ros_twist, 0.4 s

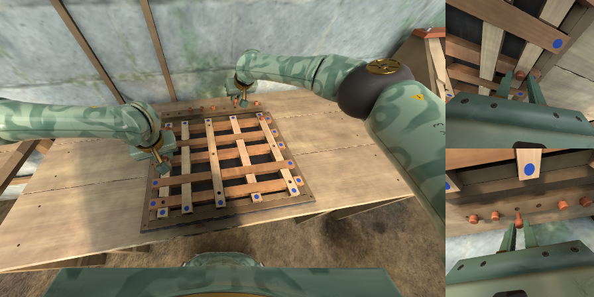R 735 -55 63, 49 12 -87, -25 97 0, 17. L 446 192 40, 23 8 -97, -32 95 0, 31. Base. Head 0 54. Camera 182 0 453, 59 0 -81, 0 -100 0

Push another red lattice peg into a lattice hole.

right_twist: {linear: {x: -0.137, y: 0.024, z: 0.065}, angular: {x: 0.00, y: 0.01, z: 0.47}}
right_gripper: {position: 0.001}
left_twist: {linear: {x: 0.030, y: -0.005, z: 0.056}, angular: {x: 0.00, y: 0.00, z: 0.00}}
left_gripper: {position: 0.031}
cmd_vel: {linear: {x: 0.000, y: 0.000}, angular: {z: 0.000}}
head: {pan: 0.00, tilt: 0.00}
